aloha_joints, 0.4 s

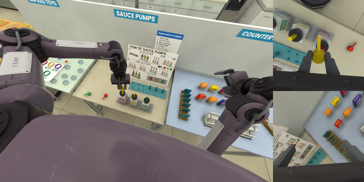R joints 6 -2 9 135 18 -101 23, 494 -289 1192, 64 0 -77, -58 -65 -49, 110. L joints 88 51 -106 108 -73 -7 -15, 429 222 1010, 0 0 -100, -33 94 0, 28. Torso joints 889. Base. Camera 119 22 1583, 47 15 -87, 31 -95 0
[1.542, 0.896, -1.858, 1.893, -1.282, -0.114, -0.253, 0.26, 0.102, -0.035, 0.155, 2.352, 0.313, -1.763, 0.404, 1.00, 0.889, 0.000, 0.000, 0.000]

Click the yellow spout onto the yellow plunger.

[1.545, 0.714, -1.879, 1.859, -1.264, -0.116, -0.387, 0.12, 0.098, -0.039, 0.156, 2.352, 0.313, -1.758, 0.400, 1.00, 0.890, 0.000, 0.000, 0.000]
